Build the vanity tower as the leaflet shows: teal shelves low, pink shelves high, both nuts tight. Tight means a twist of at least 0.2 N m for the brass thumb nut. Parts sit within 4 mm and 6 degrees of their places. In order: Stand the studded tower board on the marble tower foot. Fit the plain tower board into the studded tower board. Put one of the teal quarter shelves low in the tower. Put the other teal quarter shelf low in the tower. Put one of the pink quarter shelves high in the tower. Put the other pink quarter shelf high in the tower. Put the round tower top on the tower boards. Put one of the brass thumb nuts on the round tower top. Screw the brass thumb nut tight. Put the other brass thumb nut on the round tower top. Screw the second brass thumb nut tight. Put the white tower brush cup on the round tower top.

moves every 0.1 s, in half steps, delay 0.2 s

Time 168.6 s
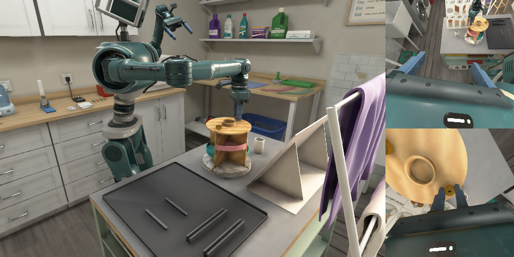C522 R548588485500600501499499600024e491530435 L486502604560563451424525440110e432529670

R500500500500614502500
R500500500500614502500
R500500500500614502500
R500500500500614500500
R500500500500616500500
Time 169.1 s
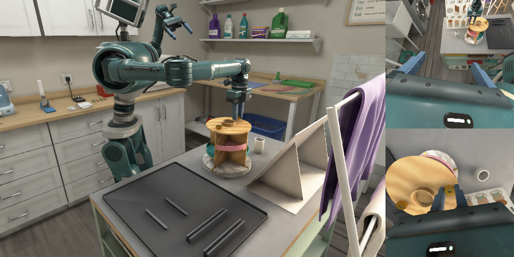C522 R548588485500600501585500553024e491530435 L486502604560563451424525440110e432529670

R500500500500616502500e498492498
R502500500500614502500
R502500500500614502500
R500500500500616500500
R500500500500614500500
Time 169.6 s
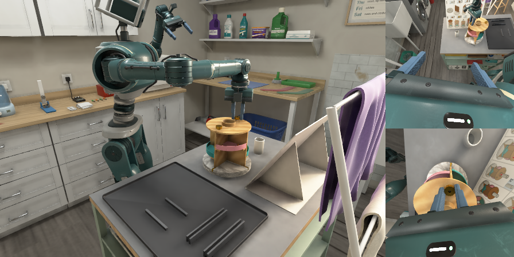C522 R548588485500600500588501453024e491529436 L486502604560563451424525439110e432529670

R502500500502614502500
R502500500502616502500
R500498500500616500500e498492498
R500498500500614500500
R502498500500614502500
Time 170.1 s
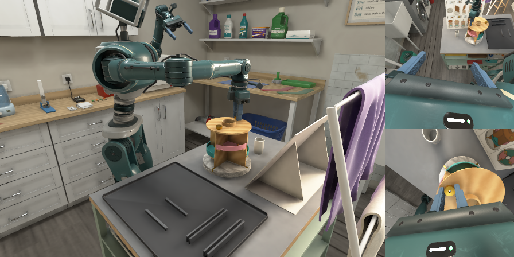C522 R548588485500600500504500400024e491528436 L486502604560563451424525440110e432529670

R502498500500616502500
R502500500500616502500
R500500500500614500500
R500500498500614500500e500490500
R500498498500614502500
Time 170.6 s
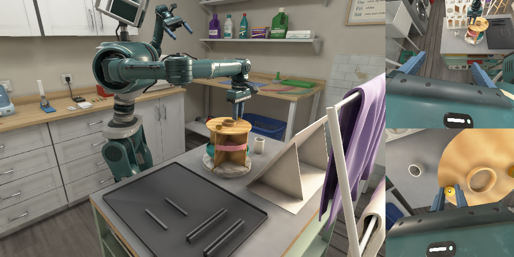C522 R548588486500600501416500446024e491528436 L486502604560563451424525439110e432529670

R500500500500612502500
R500500500500598502500
R500500500500578502515
R500500500500544500511
R500500500500516500500
